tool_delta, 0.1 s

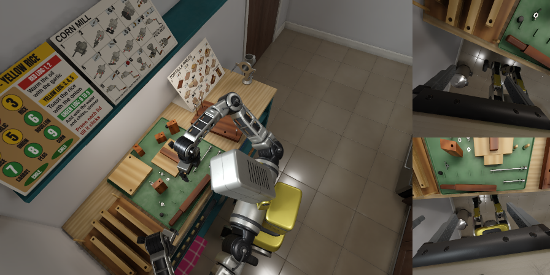R -152 944 384, 0 100 0, 41 0 91, 110. L -258 1063 74, 0 100 0, 41 0 91, 110. Base. Camera 1279, -8 87 49, 100 9 0

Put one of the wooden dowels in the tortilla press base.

R507511511498501503500 L500500500 B500500500
